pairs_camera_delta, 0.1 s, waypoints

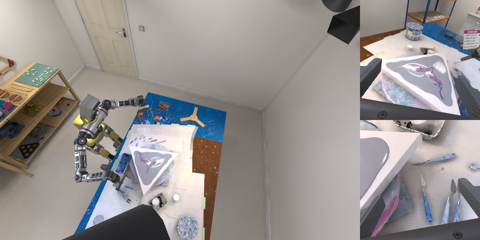R -462 567 1407, 48 62 62, -31 78 -54, 110. L -316 -17 1530, 34 92 -22, -92 28 -27, 110. Base. Camera 2489, 7 -55 -83

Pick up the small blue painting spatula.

R: position x=-2 y=-2 z=-2 rotation rx=-0.1 ry=+0.3 rz=-0.3 | L: position x=-3 y=-2 z=-2 rotation rx=-0.9 ry=+0.4 rz=-0.4 | base forward=-3 left=+0 turn_left=+0.0
